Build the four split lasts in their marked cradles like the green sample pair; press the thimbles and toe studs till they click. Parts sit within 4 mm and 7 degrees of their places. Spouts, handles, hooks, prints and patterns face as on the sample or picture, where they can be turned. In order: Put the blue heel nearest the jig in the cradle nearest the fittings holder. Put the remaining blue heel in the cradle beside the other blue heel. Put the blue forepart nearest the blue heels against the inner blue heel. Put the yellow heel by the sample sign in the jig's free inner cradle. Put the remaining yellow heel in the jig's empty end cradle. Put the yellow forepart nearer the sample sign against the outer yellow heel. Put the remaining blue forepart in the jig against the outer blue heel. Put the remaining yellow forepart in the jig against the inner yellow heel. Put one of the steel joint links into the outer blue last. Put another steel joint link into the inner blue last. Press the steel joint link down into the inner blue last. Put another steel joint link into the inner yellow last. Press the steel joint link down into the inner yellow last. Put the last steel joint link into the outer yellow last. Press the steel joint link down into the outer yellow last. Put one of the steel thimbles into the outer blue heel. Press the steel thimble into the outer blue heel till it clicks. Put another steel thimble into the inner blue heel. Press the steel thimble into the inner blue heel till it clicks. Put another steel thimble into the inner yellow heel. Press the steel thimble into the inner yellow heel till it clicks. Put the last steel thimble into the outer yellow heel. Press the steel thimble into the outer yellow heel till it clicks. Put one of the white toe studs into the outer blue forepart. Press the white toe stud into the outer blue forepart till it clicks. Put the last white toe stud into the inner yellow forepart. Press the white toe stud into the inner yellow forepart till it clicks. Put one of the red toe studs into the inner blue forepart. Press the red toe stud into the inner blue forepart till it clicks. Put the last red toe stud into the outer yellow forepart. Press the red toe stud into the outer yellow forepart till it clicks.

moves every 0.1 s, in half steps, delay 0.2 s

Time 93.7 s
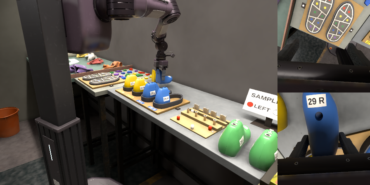C521 R538587554500600500543500410067e539483486 L421525602500600500583500444110e362444556

R504460399500492500500
R504462399500492500500
R505462396500494500500
R505464396500494500500
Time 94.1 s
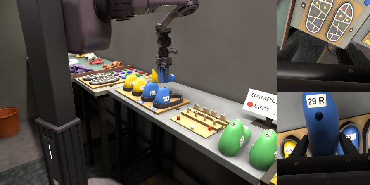C521 R539578533500600501548501412067e553476466 L421525602500600500583500444110e362444556

R506470394498492499500
R505482396498492499500
R504508398500492500500
R504532404500492500500
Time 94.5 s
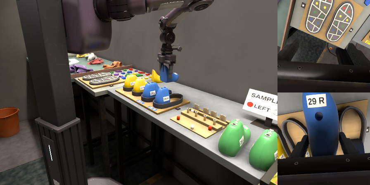C521 R541571510500600501552500415067e559473444 L421525602500600500583500444110e362444556

R503548416500494500500
R502552434500496500500
R502540455500496500500
R498524473e498516484
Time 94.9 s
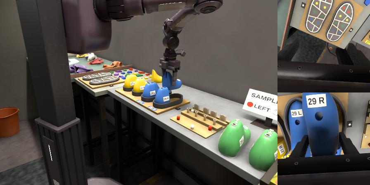C521 R542577490500600501557501418067e559477425 L421525601500600500583500444110e363444556

R499508487e500514494
hold
hold
R496496498501500498500
